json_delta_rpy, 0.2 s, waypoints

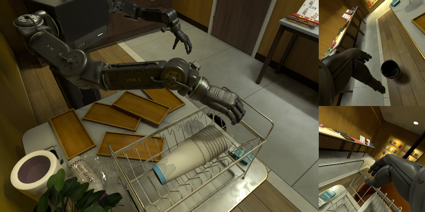R 813 -138 1089, 42 25 -87, 90 -4 42, 14, tips 13 26 104, 18 53 105, 3 52 105, -11 53 102, -23 55 92. L 379 418 885, 0 0 -100, -100 0 0, 81, tips 13 10 103, 18 -89 104, 3 -89 105, -11 -90 102, -24 -88 86. Base. Camera 839 -569 1509, -37 59 -71, 85 53 0

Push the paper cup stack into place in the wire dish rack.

{"right": {"position": {"x": 4.7, "y": 1.9, "z": -5.0}, "rotation": {"roll": 0.1, "pitch": 0.3, "yaw": 0.0}, "thumb": {"thumb_x": -0.1, "thumb_y": 0.0, "thumb_z": 0.0}, "index": {"index_x": 0.0, "index_y": 0.2, "index_z": -0.3}, "middle": {"middle_x": 0.0, "middle_y": -0.5, "middle_z": 0.0}, "ring": {"ring_x": 0.0, "ring_y": 0.4, "ring_z": 0.0}, "little": {"little_x": 0.1, "little_y": 0.1, "little_z": 0.0}}, "left": {"position": {"x": 4.9, "y": 1.5, "z": -3.2}, "rotation": {"roll": 0.0, "pitch": 0.2, "yaw": 0.0}}}
